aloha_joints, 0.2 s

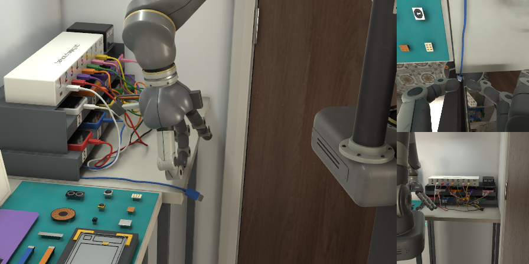R joints -79 27 8 110 -21 65 92, 94 445 892, -2 -22 -98, 94 -35 6, 14, tips 0 -20 158, 30 123 158, 0 18 160, -30 123 159. Torso joints 708. Base. Camera -944 607 1415, 90 -17 -39, -17 -99 4
[-1.379, 0.468, 0.135, 1.924, -0.375, 1.141, 1.598, 0.09, 0.000, -0.020, 0.158, 0.030, 0.123, 0.158, 0.000, 0.018, 0.160, -0.030, 0.123, 0.159, 0.708, 0.000, 0.000, 0.000]

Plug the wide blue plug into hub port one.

[-1.377, 0.470, 0.135, 1.928, -0.364, 1.130, 1.609, 0.09, 0.000, -0.019, 0.158, 0.030, 0.125, 0.157, 0.000, 0.017, 0.161, -0.030, 0.125, 0.157, 0.708, 0.000, 0.000, 0.000]
